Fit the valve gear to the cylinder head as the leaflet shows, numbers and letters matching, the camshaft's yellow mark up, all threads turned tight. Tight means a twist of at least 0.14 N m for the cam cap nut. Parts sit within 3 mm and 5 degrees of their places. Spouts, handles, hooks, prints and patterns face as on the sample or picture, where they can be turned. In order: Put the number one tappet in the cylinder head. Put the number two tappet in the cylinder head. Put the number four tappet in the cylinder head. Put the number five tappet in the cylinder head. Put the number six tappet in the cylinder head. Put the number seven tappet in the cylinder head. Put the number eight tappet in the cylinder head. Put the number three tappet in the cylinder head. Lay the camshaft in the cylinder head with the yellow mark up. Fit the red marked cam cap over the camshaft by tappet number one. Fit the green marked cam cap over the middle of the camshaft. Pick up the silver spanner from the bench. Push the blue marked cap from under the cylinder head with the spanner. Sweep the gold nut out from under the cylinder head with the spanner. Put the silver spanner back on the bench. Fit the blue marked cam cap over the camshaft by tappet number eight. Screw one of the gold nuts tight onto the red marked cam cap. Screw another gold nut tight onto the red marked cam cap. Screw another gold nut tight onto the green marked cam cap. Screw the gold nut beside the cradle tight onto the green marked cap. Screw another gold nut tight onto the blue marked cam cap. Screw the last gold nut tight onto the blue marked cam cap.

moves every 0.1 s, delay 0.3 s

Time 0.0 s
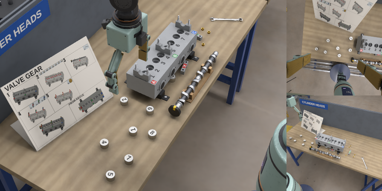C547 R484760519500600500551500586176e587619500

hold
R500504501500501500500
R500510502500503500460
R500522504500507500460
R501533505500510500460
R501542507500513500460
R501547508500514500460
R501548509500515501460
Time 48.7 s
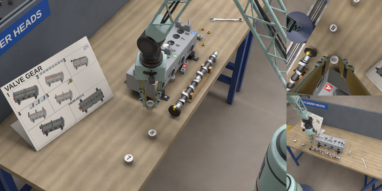C547 R504832559499600500401499513034e563646530

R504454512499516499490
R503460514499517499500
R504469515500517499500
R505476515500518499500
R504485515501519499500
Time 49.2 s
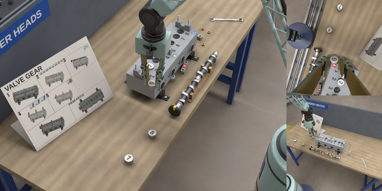C547 R506806564499600500408499539033e580636525

R504490515501519499500
R504494515500518500500
R504495515500518500500
R504497515501519500500
R504499515501519500500
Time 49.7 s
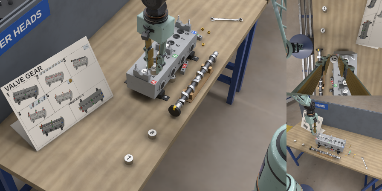C547 R508795572500600500427500568033e585634527

R505500514501518500500
R505500514500518500500
R505499515500518499500
R504500515501518499500
R503501514501519500500
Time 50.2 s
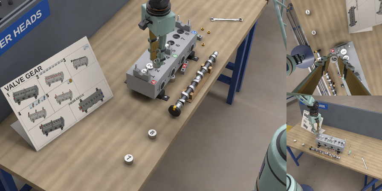C547 R511794580500600500456500590033e587634530

R504500514501519500500
R505499515501518500500
R504500515500518500500
R504500515500518500500
R504500515501518500500
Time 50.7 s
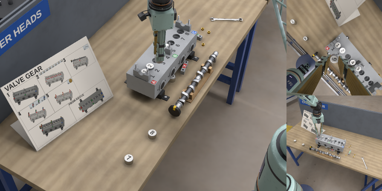C547 R513794587500600500486500599033e587635533

R505499514501519500500
R505500514501518500500
R505500515501518500500
R504500514501518499500
R504500514500519499500
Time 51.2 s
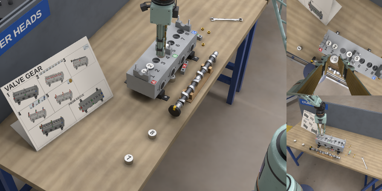C547 R516794596500600500525500597033e587636538

R504500515500519500500
R505500515500518500500
R505500514501518500500
R504500514501518500500
R504499515501518500500
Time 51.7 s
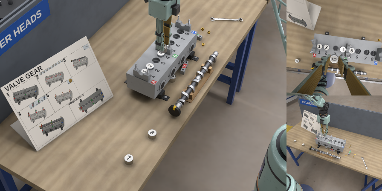C547 R518794604500600500558500582033e588638543

R504500515501519500500
R504500514501519500500
R504500514501518500500
R505500515500518500500
R505500515500518500500
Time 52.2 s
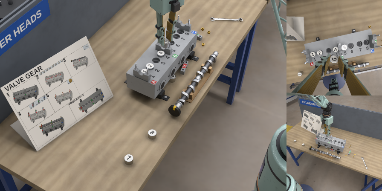C547 R520794612500600500580500559033e588639546

R504500514500518500500
R504500514501519500500
R505500515501519500500
R505500514501518500500
R504501514501518500500
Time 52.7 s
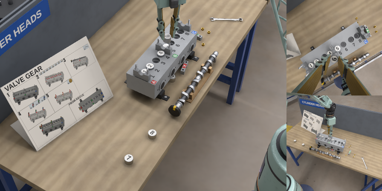C547 R523794620500600500597500524033e589641551

R504505515500518500500
R504509515500518500500
R504514515500518500500
R504517514501519500500
R505520515501518500500
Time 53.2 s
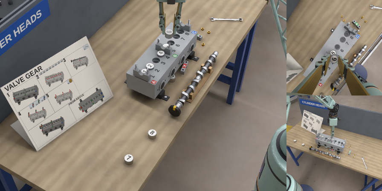C547 R525796628500600500599500489033e588644556

R505521514501517500500
R503521511501514500500
R502521507501511500500
R501517504501506500500
R501511502
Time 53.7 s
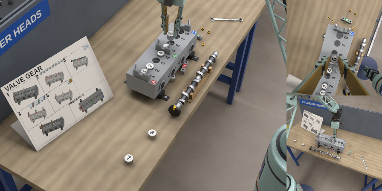C547 R528806636500600499590500456033e585649565

R501505500
R500502500
hold
hold
R500500500500501500500
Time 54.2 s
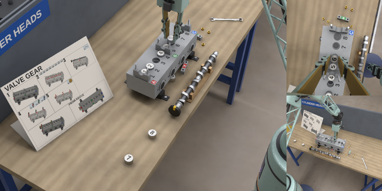C547 R528813638500600500586500449033e584651567

R501500500
hold
hold
R500502500
R500504500
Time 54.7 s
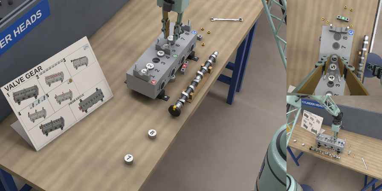C547 R528813638500600500586500449033e584651567

R500506500
R500507500
R500508500
R500507500
R500505500
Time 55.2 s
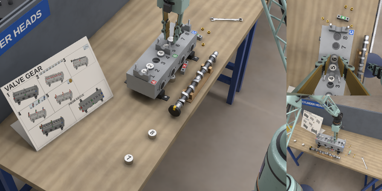C547 R529815638500600500586500449033e583652568

hold
R499502500
hold
hold
R500501500500500501511
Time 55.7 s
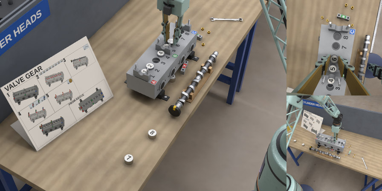C547 R529817638500600500586500449033e582653569

R500500500
hold
hold
hold
hold
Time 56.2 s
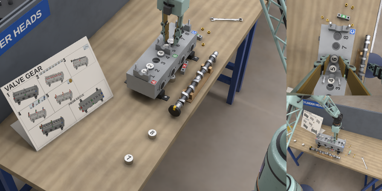C547 R528817638500600500586500449044e583653569

hold
R500495500
R500488500
R499479498500499500500
R498472494500498500511
R496468486500496500500
R493467477500493499500
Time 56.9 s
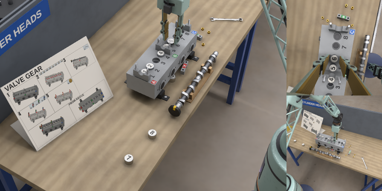C547 R528814638500600500586500449044e584651567

R489474467499489499500
R487482459499486499500
R485491453499484500500
R484496450499484500500
R484500450499484500500
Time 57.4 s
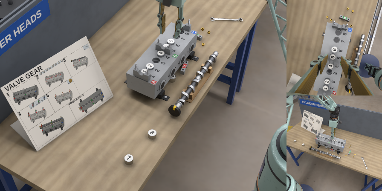C547 R525799628500600501591501459055e588644556

R484500449498483500500
R484500449498483500500
R484501450498484500500
R484501449498484500500
R484502449498483500500
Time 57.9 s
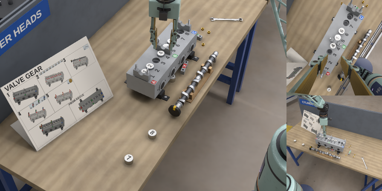C547 R517796601500600502599500489055e587638540

R484505450498483500500
R485510451498484500500
R485515452498485500500
R485519452498485501500
R484521453497484501500
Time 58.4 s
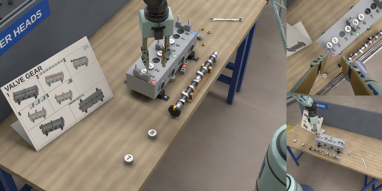C547 R507798571501600502597499523055e583635524

R485521453497484500500
R485521453498485500500
R484521453498485501500
R485522453498485501500
R485522453498485501500
